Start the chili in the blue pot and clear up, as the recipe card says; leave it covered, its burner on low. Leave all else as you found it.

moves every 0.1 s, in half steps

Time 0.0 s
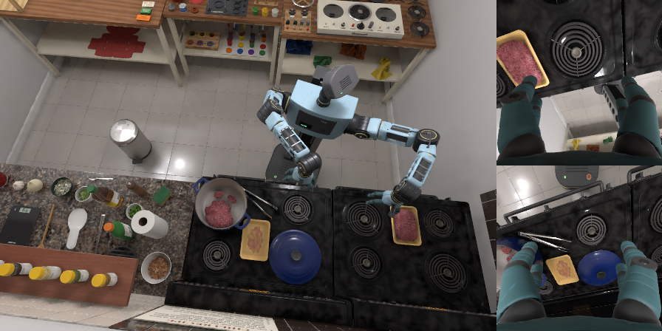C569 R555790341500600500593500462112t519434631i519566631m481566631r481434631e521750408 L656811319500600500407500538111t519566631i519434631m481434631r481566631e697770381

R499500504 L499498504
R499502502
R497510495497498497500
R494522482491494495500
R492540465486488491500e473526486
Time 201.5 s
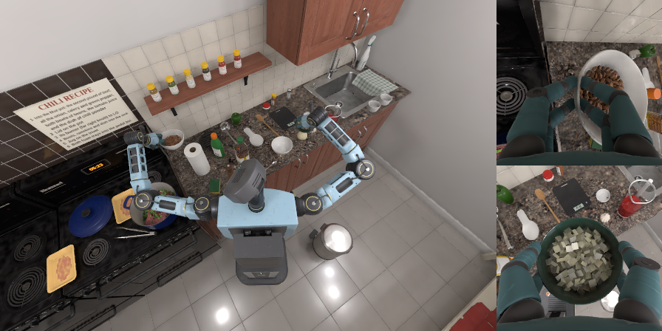C557 R566707448499581558600500501104t519441632i519561631m481557632r481445632e613697366 L357718437509583555589468534000t518507630i519492630m481490629r481504629e369707340

Ri503445497m503453498r503541498 L598418495504526489500
Ri503445497m503453498r503541498 L615428508504528489500e509488531
Ri503445497m503453498r503541498 L627438515506528490500e508486535
Ri503445497m503453498r503541498 L636442519506528490500e512484540
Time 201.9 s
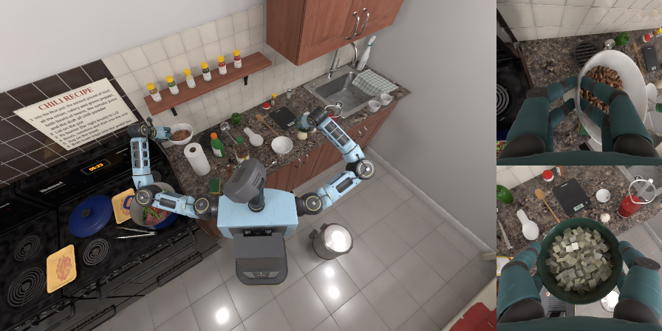C557 R567707448499582558600500501104t519441632i519561631m481557632r481445632e613697366 L375707439521581554591464519000t518507630i519492630m481490629r481504629e370705345

Ri503445497m503453498r503541498 L640444520504528489500
Ri503445497m503453498r503541498 L641444522504528489500r500470478
Ri503445497m503453498r503541498 L641446522504528489500
Ri503445497m503453498r503541498 L639448522505526488500
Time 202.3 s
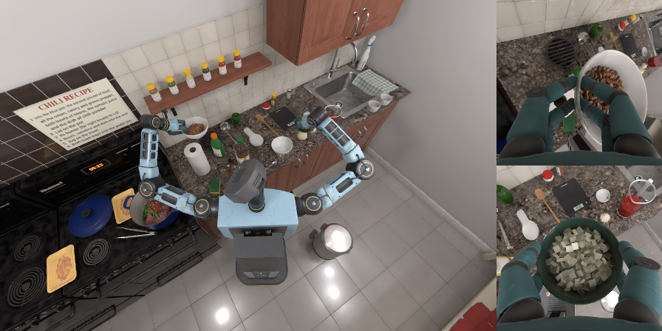C557 R567707448499581558600500501104t519441632i519561631m481557632r481445632e613698366 L399698443533579551591459503000t518507630i519492630m481490629r481504629e373703354

Rt498534502i503445497m503453498r503541498 L639448520505526488500
R501496496i503445497m503453498r503541498 L637448521504526489500
Ri503445497m503453498r503541498 L629464525504528489500
Ri503445497m503453498r503541498 L614490530504528489500
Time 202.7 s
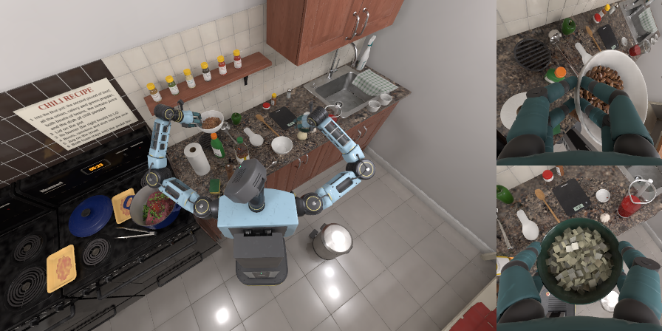C557 R567707448499581558600500501104t519441632i519561631m481557632r481445632e613697366 L423691448545576546589455488000t518507630i519492630m481490629r481504629e380699365

Ri503445497m503453498r503541498 L591530538505528488500
Ri503445497m503453498r503541498 L568568545505530488500
Ri503445497m503453498r503541498 L545584543504526489500
Ri503445497m503453498r503541498 L527580537504520491500
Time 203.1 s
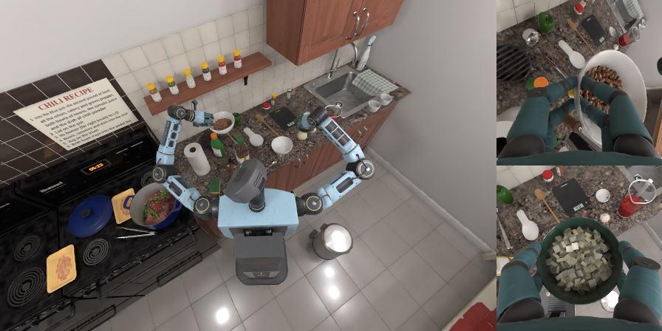C557 R567707448499582558600500501104t519441632i519561631m481557632r481445632e613697366 L435702455556573539583451473000t518507630i519492630m481490629r481504629e384703372

Ri503445497m503453498r503541498 L515554521502512493500t501475483i499536473m499531480r499470479
Ri503445497m503453498r503541498 L506526507
Ri503445497m503453498r503541498
Ri503445497m503453498r503541498
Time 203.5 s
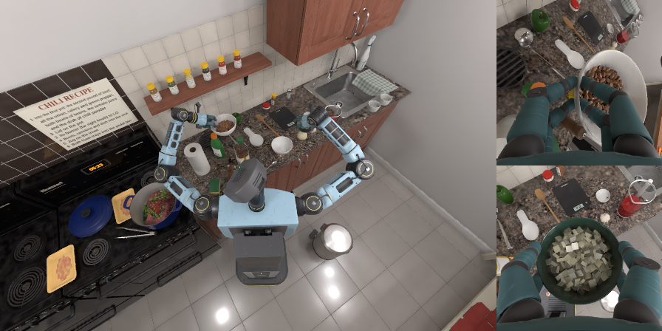C557 R567707448499581558600500501104t519441632i519561631m481557632r481445632e613697366 L436707458558572538581450470000t519507630i519491630m481490629r481503630e384706373

Ri503445497m503453498r503541498
Ri503445497m503453498r503541498
Ri503445497m503453498r503541498
Ri503445497m503453498r503541498
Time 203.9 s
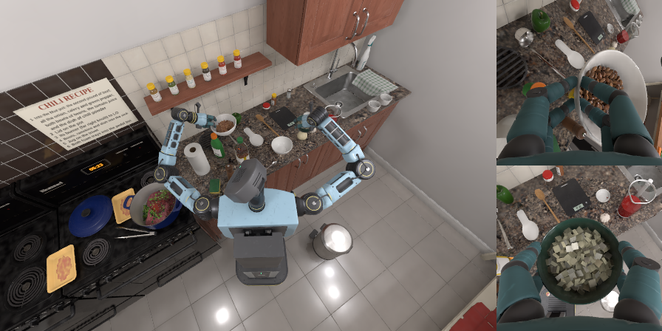C557 R567707448499582558600500501104t519441632i519561631m481557632r481445632e613697366 L436707458558572538581450470000t519507630i519491630m481490629r481503630e384706373

R503498495i503445497m503453498r503541498
R503498495i503445497m503453498r503541498
Ri503445497m503453498r503541498
Ri503445497m503453498r503541498
Ri503445497m503453498r503541498
Ri503445497m503453498r503541498
